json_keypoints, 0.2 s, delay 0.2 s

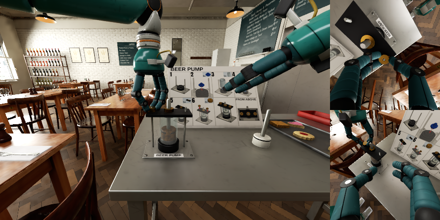R 470 -156 210, 59 54 -60, 68 -74 0, 34, tips 0 -26 146, 12 24 147, -12 25 147. L 539 40 144, -1 0 -100, -73 68 0, 16, tips 0 17 145, 12 -17 146, -12 -16 146. Base. Head 0 17. Camera 202 0 235, 96 0 -29, 0 -100 0
{"right": {"points": [399.4, -221.0, 281.9, 452.1, -136.3, 210.0, 488.4, -175.8, 210.1], "thumb": [0.0, -26.1, 145.7], "index": [11.5, 24.4, 146.8], "middle": [-11.5, 24.9, 146.6]}, "left": {"points": [540.3, 40.7, 263.7, 525.9, 52.6, 143.8, 552.4, 27.9, 143.6], "thumb": [0.0, 16.8, 144.9], "index": [11.5, -16.7, 145.7], "middle": [-11.5, -16.5, 145.8]}, "base": [0.0, 0.0, 0.000], "head": [-0.002, 0.299]}

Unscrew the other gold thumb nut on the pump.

{"right": {"points": [399.3, -221.2, 281.9, 452.1, -136.5, 210.1, 488.4, -176.0, 210.2], "thumb": [0.0, -26.6, 145.6], "index": [11.5, 23.9, 146.6], "middle": [-11.5, 25.0, 146.5]}, "left": {"points": [540.6, 37.6, 263.7, 529.5, 36.5, 143.8, 550.0, 38.6, 143.6], "thumb": [0.0, 4.6, 140.1], "index": [11.5, -10.0, 143.8], "middle": [-11.5, -7.2, 142.8]}, "base": [-0.1, 0.0, 0.000]}
